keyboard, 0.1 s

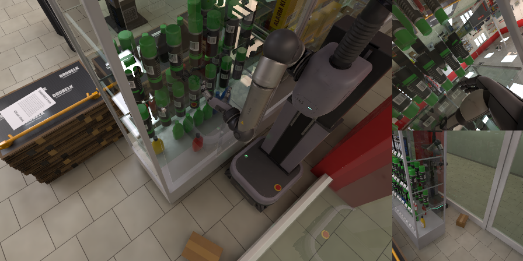R 77 656 570, 7 -11 99, -99 -14 5, 81, tips 13 -10 103, 18 89 104, 3 89 106, -11 90 102. Camera 1496, 0 86 50, 100 0 0

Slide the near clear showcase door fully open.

> d13 f1 w10 e1
